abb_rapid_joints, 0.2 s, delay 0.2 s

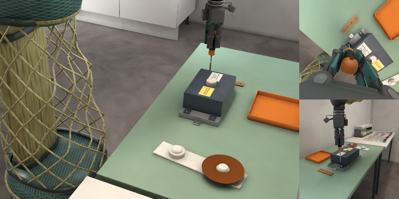R joints 92 18 75 93 -90 -75 -135, 741 94 1027, 3 1 -100, 50 -87 0, 30. Torso joints 821. Camera 1088 -1362 1701, -32 78 -54, 92 40 3
MoveAbsJ [92.0,17.8,75.0,92.8,-90.0,-74.6,-135.0], vmax, fine, tool0;
g_MoveTo 30.5;
Set_torso [820.9];

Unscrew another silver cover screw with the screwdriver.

MoveAbsJ [92.8,18.0,74.6,93.2,-92.3,-73.2,-87.8], vmax, fine, tool0;
g_MoveTo 21.2;
Set_torso [815.2];
